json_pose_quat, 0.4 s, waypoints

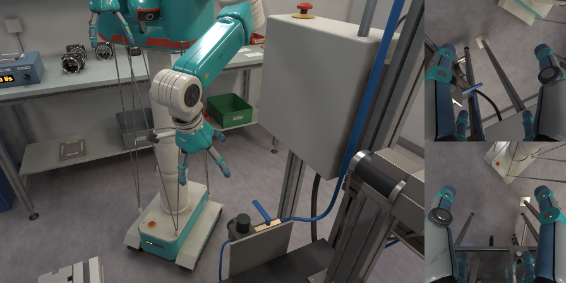R 289 23 1233, 0 0 -100, 0 100 0, 126, tips 0 -73 123, 72 0 123, 0 72 123, -72 0 123. L 498 413 1030, -35 7 -93, -34 -94 6, 126, tips 0 73 123, 73 0 123, 0 -72 123, -73 0 123. Camera 975 629 1418, -78 -31 -54, -37 93 0
{"right": {"position": [0.289, 0.023, 1.233], "rotation": [0.001, 0.000, -1.000, 0.000], "gripper": 0.126, "thumb": [0.000, -0.073, 0.123], "index": [0.072, 0.000, 0.123], "middle": [0.000, 0.072, 0.123], "ring": [-0.072, 0.000, 0.123]}, "left": {"position": [0.498, 0.413, 1.030], "rotation": [0.002, -0.967, 0.177, 0.182], "gripper": 0.126, "thumb": [0.000, 0.073, 0.123], "index": [0.073, 0.000, 0.123], "middle": [0.000, -0.072, 0.123], "ring": [-0.073, 0.000, 0.123]}}

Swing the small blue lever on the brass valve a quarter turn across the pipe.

{"done": true}
